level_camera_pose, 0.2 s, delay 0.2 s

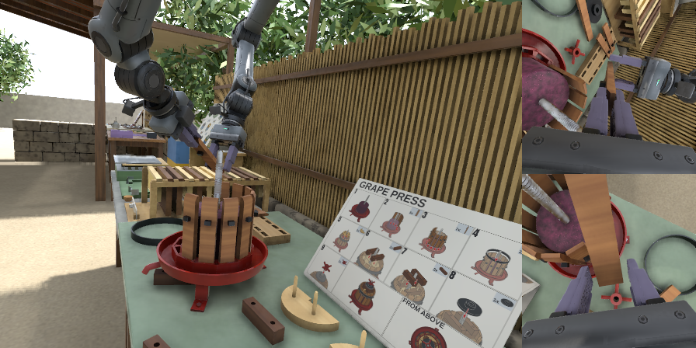R -111 140 851, -20 87 -46, -92 0 40, 50. L -163 61 735, 33 57 75, 22 -82 53, 11. Base. Camera 396, 2 18 98, 100 -9 0
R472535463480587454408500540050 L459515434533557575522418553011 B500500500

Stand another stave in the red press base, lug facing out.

R473533464480586454408500540053 L459515434533557575523418552000
